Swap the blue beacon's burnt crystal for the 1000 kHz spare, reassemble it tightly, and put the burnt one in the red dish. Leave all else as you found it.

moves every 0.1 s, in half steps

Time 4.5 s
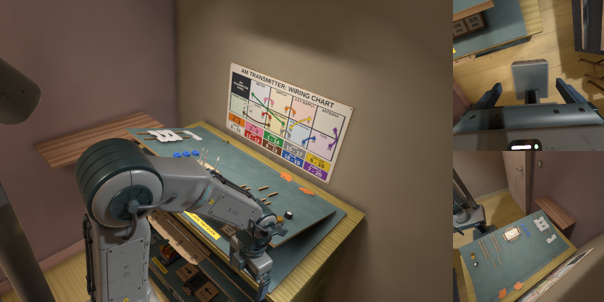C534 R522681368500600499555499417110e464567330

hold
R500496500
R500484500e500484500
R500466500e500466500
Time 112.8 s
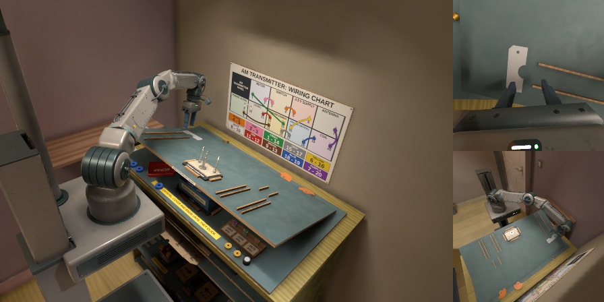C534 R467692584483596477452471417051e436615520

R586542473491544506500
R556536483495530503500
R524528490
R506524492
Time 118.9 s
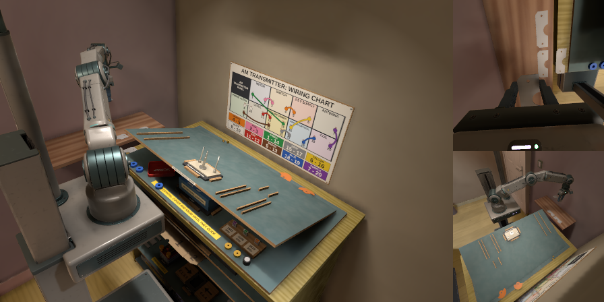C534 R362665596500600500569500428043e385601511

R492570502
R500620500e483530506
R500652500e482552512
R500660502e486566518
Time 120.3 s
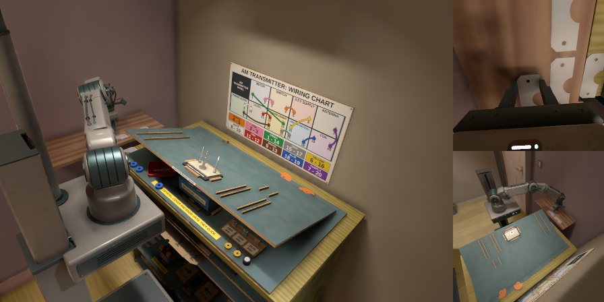C534 R362712597500600500570500428043e381622516

R500510500
R500508500
R500500500
hold
hold
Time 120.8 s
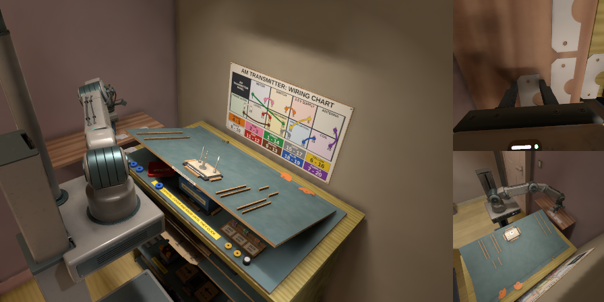C534 R362713597500600500570500428043e381623516

hold
hold
hold
R500500498500500500510
R500500498500500500508
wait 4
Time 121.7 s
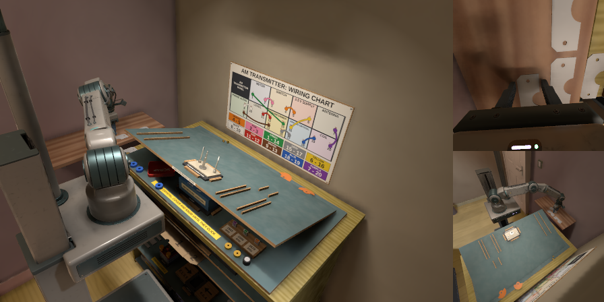C534 R362713596501600500570500428051e381623516

R502470500
R502438500500500502470
R500398500
R501378498
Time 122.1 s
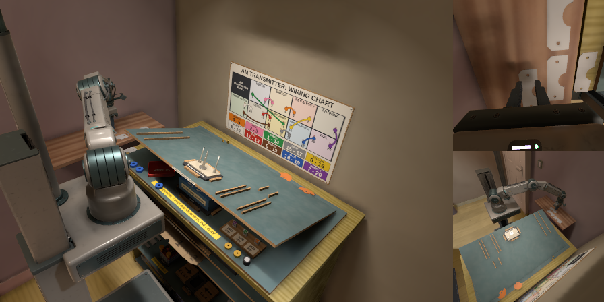C534 R362702596500600500570500428021e382615515

R500354500
R501346498
R501358498
R503384495
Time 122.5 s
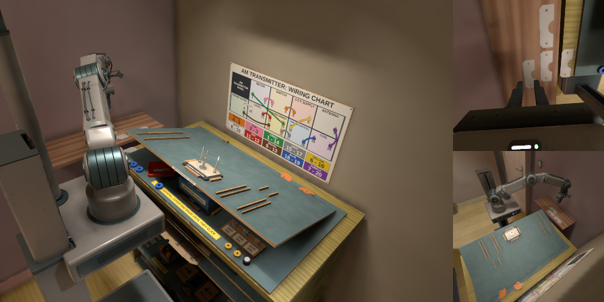C534 R362672596500600501570501428021e384602511

R513418487
R528442473500500498500
R554454450501500498500
R576458429503500495500
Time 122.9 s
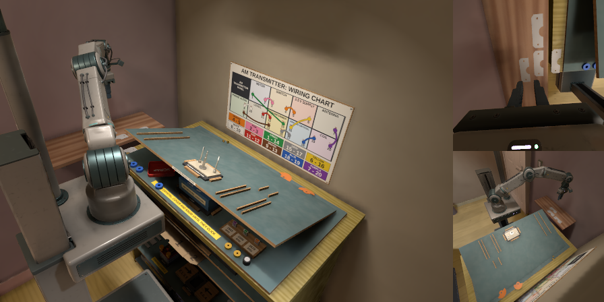C534 R366659593500600501570500428021e386589505

R601460406505500495500e528368403
R618464390505502495500e538376392
R631468377505502495500e551386385
R640472370504500493500
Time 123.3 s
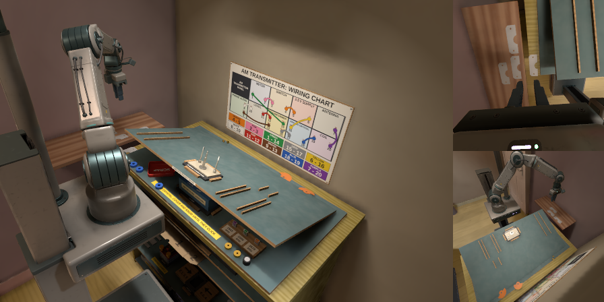C534 R390651570504600505569501428021e394563483

R643474368504500493500
R641476368504500493500
R637480373504500493500
R626484382504500493500
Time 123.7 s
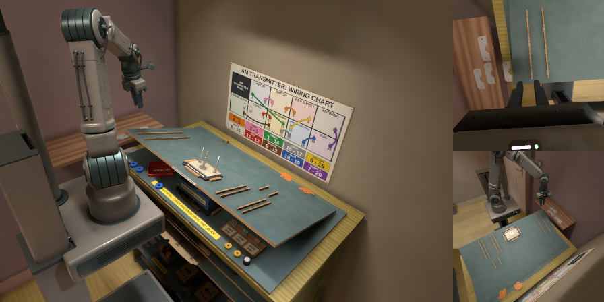C534 R418645543508599509570501428021e409548458

R611486398504502493500
R593488414503502493500
R570492438
R544496461499500496500
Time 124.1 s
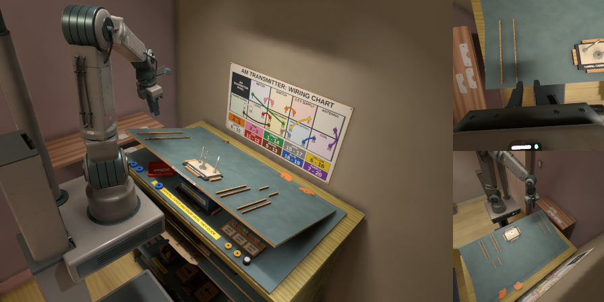C534 R437643525511599512570501428021e419544440

R523498482
hold
hold
hold
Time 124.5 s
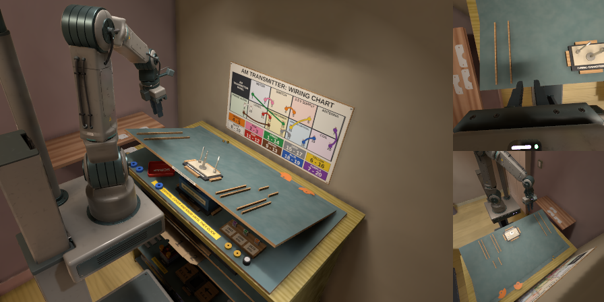C534 R440643522512599512570500428021e420543438

hold
R500498500
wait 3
B497500500
B489500500
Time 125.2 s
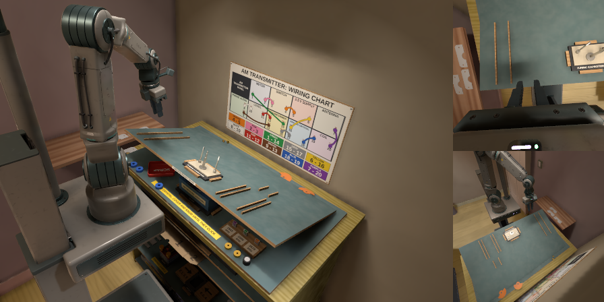C534 R440643522513599512570500428021e419543438

B476500500
B462500500
B451500500
B443500500
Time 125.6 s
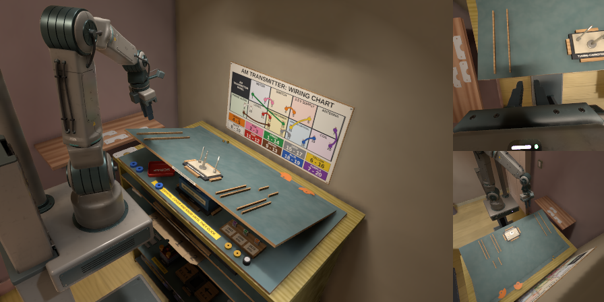C534 R430643513512599512570500428021e409543429

B437500500
B433500500
B432500501
B434500501
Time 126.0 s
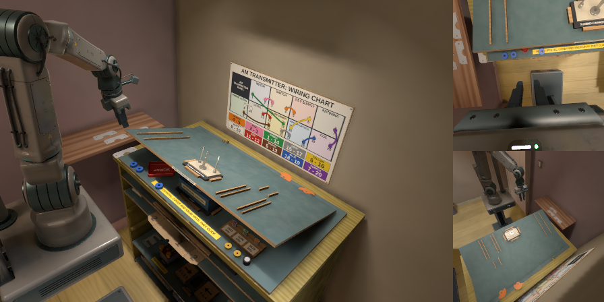C534 R410642495513599512570500428021e389543411

B439500500
B447500500
B457500500
B469500500
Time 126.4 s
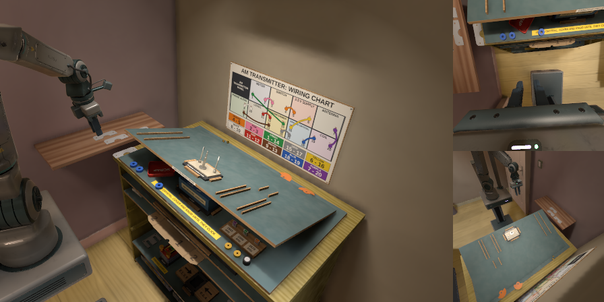C534 R394642481513598512570500428021e373543396

B482500500
hold
hold
hold
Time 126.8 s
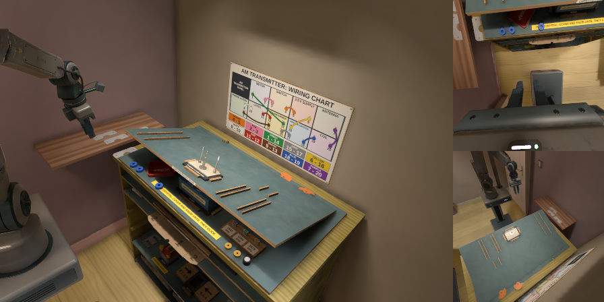C534 R390643477513598512570500428021e369543393

hold
hold
hold
R504498501
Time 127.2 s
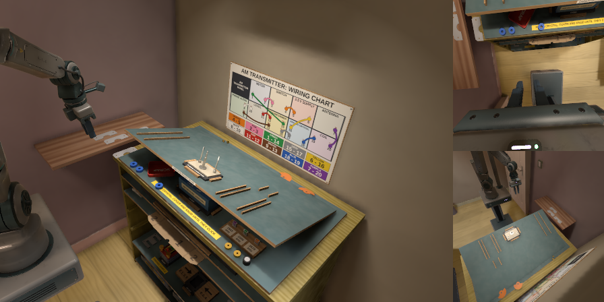C534 R390643477513599512570500428021e369543393

R523500503501500498500
R548506505503500497500
R587514510505500495500
R619518517507500494500
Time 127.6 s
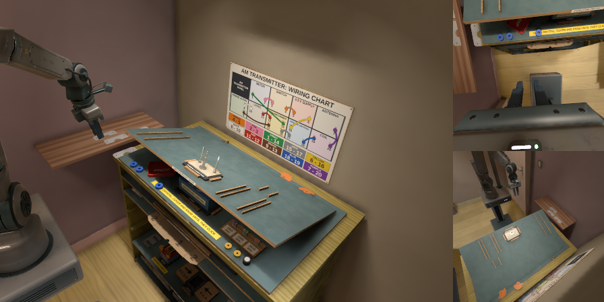C534 R399644478514598514570500428021e369544395

R647522521508500492500
R661524520510500489500
R664524517511500487500
R662524515511500487500
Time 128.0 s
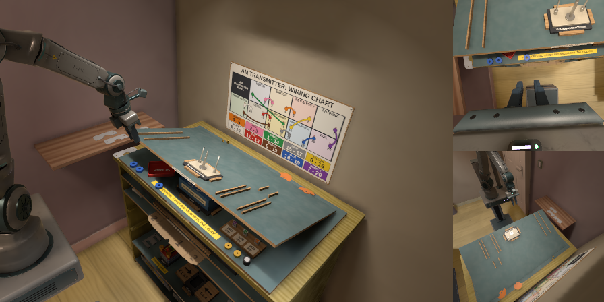C534 R430648482520596520570500428021e372547410

R659524512512500489500
R656522508513500487500
R657522504513500487500
R653524503513500487500
